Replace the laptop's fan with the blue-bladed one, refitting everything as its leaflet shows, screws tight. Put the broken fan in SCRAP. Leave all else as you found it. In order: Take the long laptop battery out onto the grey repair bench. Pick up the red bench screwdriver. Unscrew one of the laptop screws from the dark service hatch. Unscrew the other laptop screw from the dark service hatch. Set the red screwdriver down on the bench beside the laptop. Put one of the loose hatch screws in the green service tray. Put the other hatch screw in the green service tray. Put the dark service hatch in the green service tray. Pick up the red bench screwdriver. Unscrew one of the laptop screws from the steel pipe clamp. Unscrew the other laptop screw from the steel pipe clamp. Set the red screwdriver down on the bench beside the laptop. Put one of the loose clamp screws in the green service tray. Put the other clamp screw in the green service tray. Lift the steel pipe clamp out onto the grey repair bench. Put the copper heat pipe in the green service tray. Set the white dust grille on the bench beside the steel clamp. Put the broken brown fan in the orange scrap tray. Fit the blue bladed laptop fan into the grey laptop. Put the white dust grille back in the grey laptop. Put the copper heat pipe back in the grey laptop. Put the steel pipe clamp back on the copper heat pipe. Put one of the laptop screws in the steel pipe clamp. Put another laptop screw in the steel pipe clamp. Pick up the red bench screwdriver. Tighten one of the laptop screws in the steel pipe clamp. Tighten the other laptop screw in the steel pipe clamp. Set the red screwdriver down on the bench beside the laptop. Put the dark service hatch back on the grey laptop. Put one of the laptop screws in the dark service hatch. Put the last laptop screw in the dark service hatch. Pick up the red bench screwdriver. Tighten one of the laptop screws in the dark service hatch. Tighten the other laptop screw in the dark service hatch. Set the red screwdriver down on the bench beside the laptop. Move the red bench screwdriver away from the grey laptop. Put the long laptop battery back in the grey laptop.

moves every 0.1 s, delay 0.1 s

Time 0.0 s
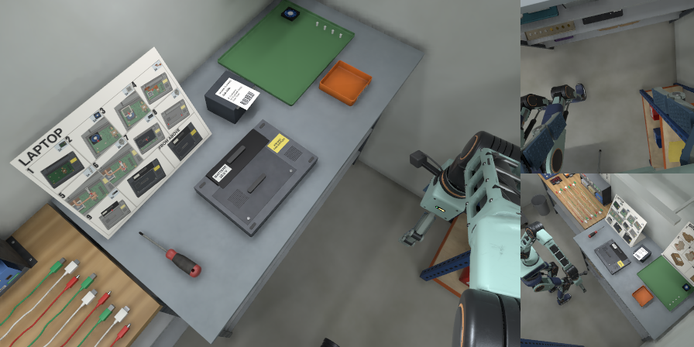C563 R592689317500600501556499583138e553580248

hold
R495498498
R487496496501499500500
R475492493502499500500
R464489489502499500500
R456486486503498500500
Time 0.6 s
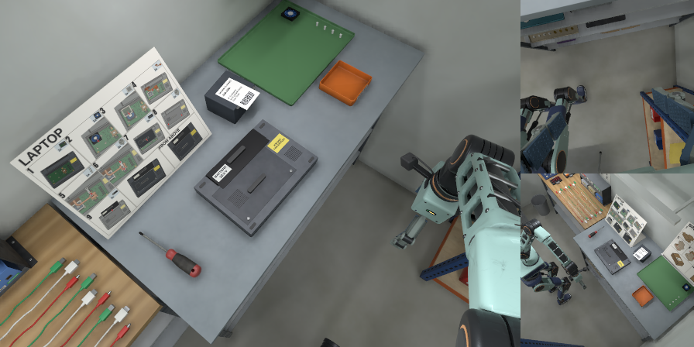C563 R584687315500600503555498583138e551578243

R452484485503497500500
R451484485502498500500
R451485485502498501500
R450485484503497501500
R451484484503497501500
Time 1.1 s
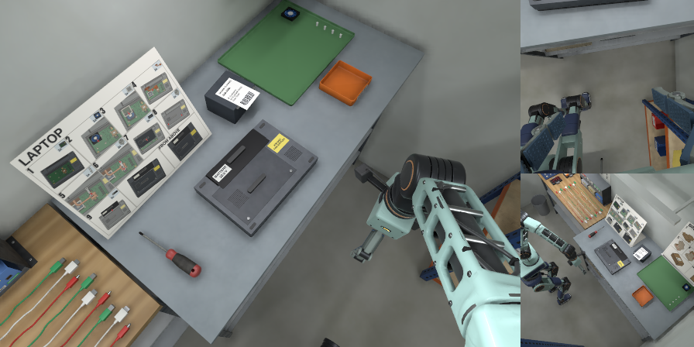C563 R558678306500600509552493585138e547569225

R451484484502498501500
R451484482502498500500
R452485479503498500500
R453485476503497501500
R455484474503497501500
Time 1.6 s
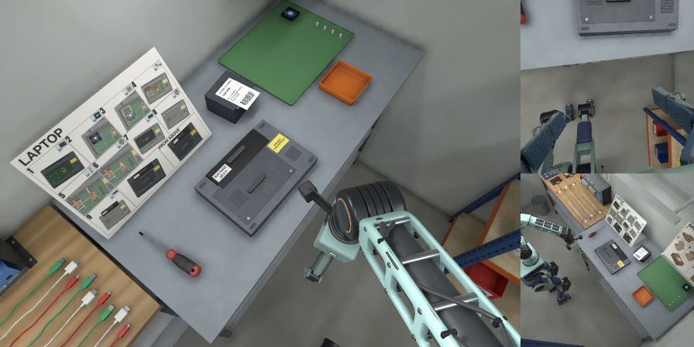C563 R531670296499599515548487587138e552564210

R458484473503498501500
R458485470503498501500
R459485468503497500500
R462485466502497500500
R463485464502497501500
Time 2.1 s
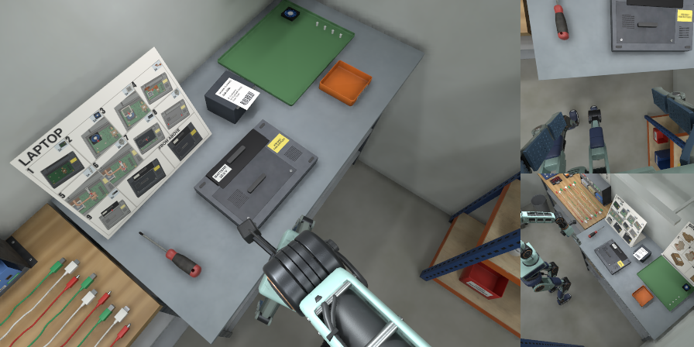C563 R508661280498598521544482588138e560563201

R465486463503498501500
R467487461503498500500
R468487458503497500500
R470487456503497501500
R473487455502498501500
